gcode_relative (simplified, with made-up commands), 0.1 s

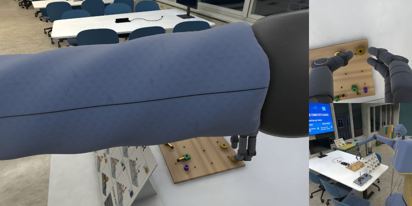R 746 -699 70, -2 -2 -100, -85 -52 3, 37, tips 0 -30 177, 15 29 178, -15 29 178. Base. Camera 123 -710 650, 71 43 -56, 51 -86 -1

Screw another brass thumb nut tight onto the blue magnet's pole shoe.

G91 G1 X0.4 Y0.5 Z-3.4 A-0.2 B0.0 C-0.7 S37.0
